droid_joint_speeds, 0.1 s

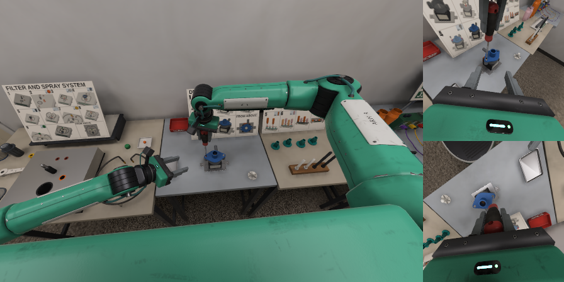R joints 84 21 -96 99 -97 82 -82, 543 -16 1099, 0 1 -100, 33 94 1, 33. L joints 31 58 -68 133 -155 30 29, 437 90 1074, 48 -72 -50, -83 -56 1, 55. Torso joints 839. Base. Head -5 53. Camera 129 -6 1622, 60 -6 -80, -9 -100 0

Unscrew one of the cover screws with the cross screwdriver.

[0.17, -0.01, -0.19, 0.05, 0.11, -0.14, -2.01, 1.00, 0.01, 0.00, 0.00, 0.01, 0.01, 0.01, 0.00, 0.50, -0.006, 0.000, 0.000, 0.00, 0.00, 0.00]
